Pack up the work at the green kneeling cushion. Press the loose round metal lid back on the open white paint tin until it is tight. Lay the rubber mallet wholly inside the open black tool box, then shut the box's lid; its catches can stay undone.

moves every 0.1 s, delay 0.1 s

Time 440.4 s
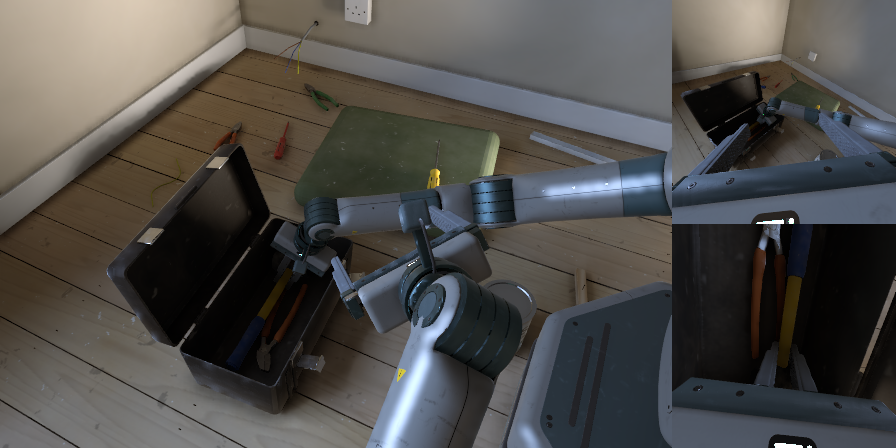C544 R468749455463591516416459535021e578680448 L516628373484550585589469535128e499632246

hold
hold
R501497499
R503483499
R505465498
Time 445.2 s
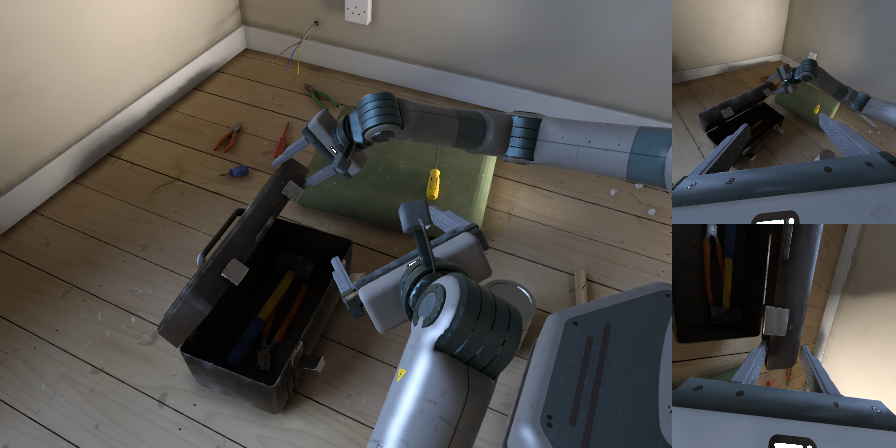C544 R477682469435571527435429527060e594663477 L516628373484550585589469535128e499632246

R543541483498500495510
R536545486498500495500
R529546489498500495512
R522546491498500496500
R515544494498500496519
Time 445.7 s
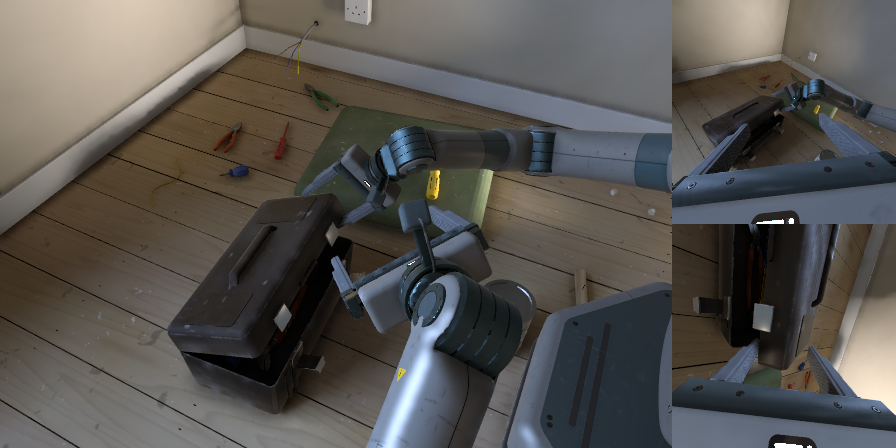C544 R493700463440576525430435529088e607673479 L516628373484551585589469535128e499632246

R508538497
R503530499499500497500
R502520499
R504513498
R506510497
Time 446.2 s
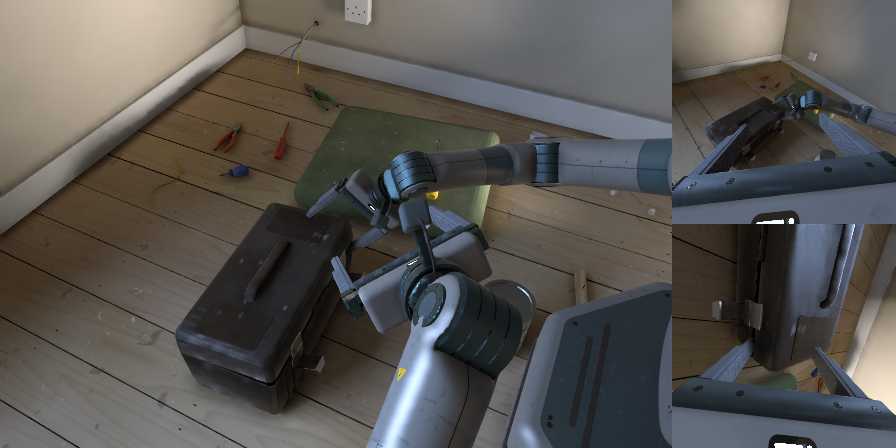C544 R496714462443578524428438530107e611679477 L516628373484551585589469535128e499632246

R507509497
R508510497
R509510496
R514493494
R517472493500500500506
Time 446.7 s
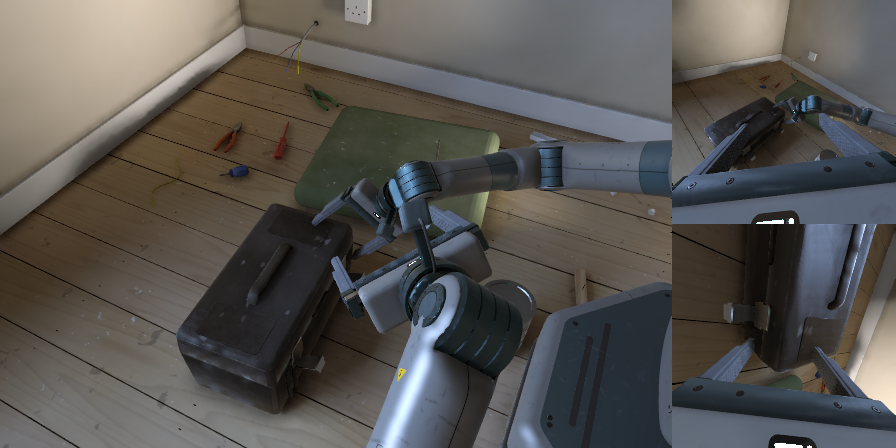C544 R499719460443579524427438530107e614681477 L516628373484551585589469535128e499632246

R518453493
R517444494500500500509
R515439494e491479510
R512438496500500500506
R509445497
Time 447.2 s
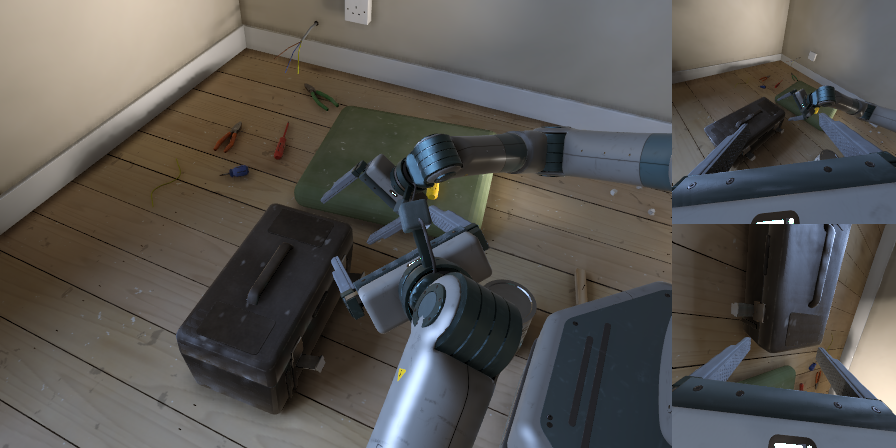C544 R506699457443578524428438530128e614675481 L516628373484551585589469535128e499632246

R506454498
R504470498
hold
hold
R500498500
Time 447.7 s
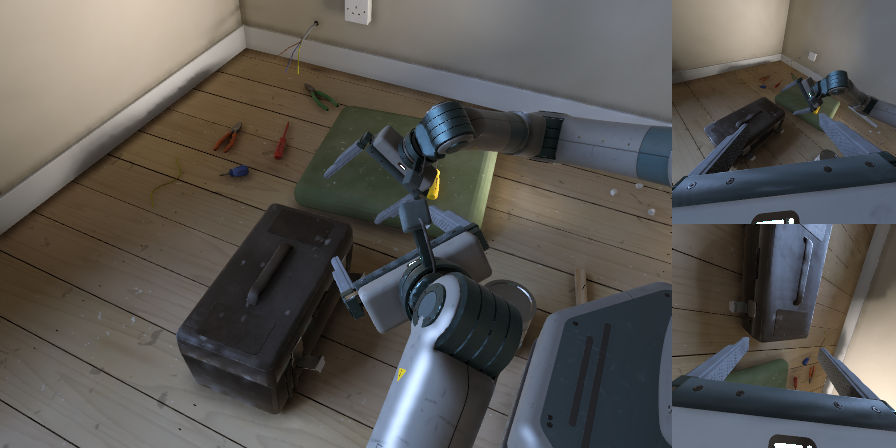C544 R508684456443578524428438530128e610668483 L516628373484551585589469535128e499632246

hold
hold
hold
hold
R499499500
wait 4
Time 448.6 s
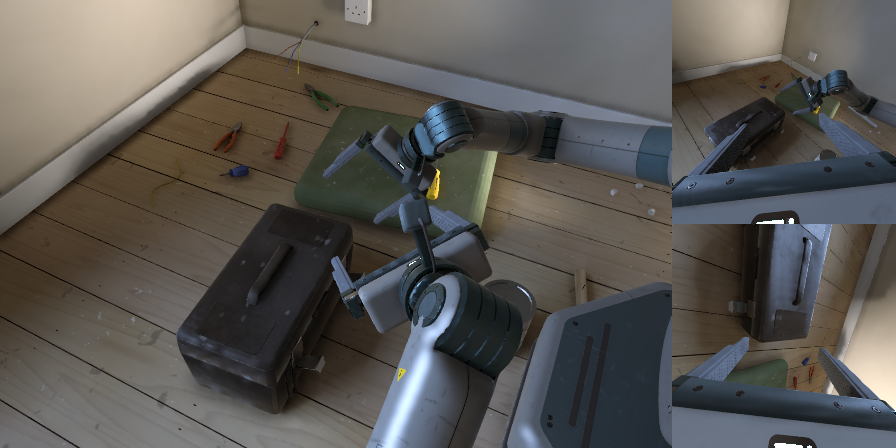C544 R508684457443578524428438530128e610667483 L516628373484551585589469535128e499632246

hold
hold
hold
hold
hold
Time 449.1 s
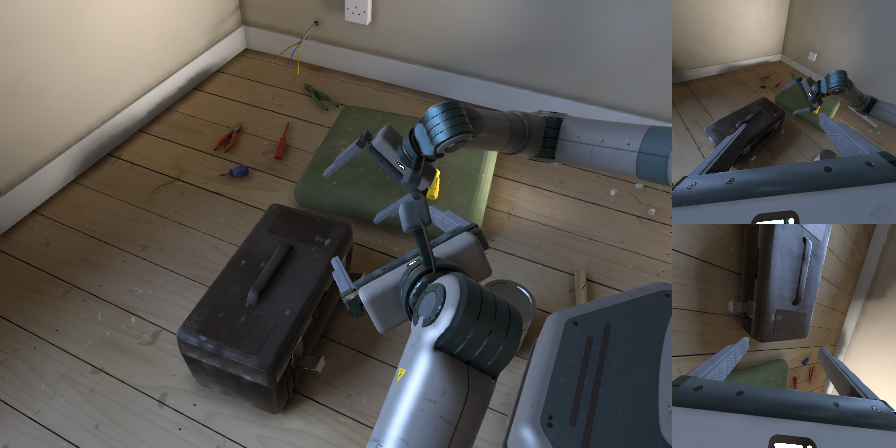C544 R508684457443578524428438530128e610667483 L516628373484551585589469535128e499632246

hold
hold
hold
hold
hold
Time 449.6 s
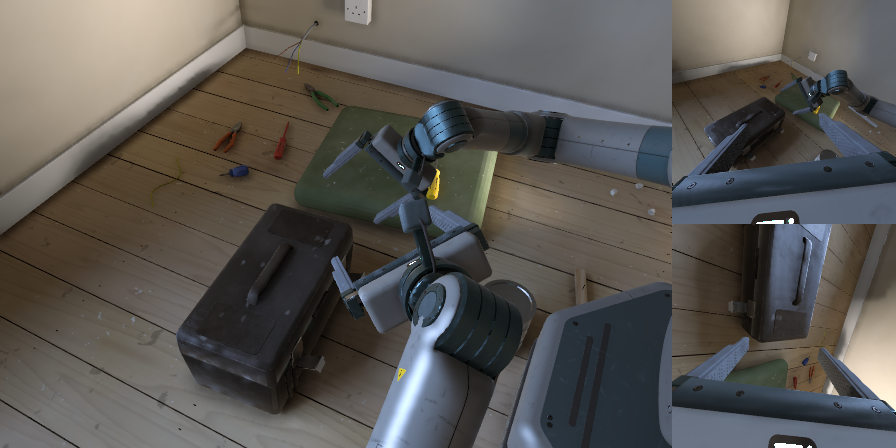C544 R508684457443578524428438530128e610667483 L516628373484551585589469535128e499632246

done
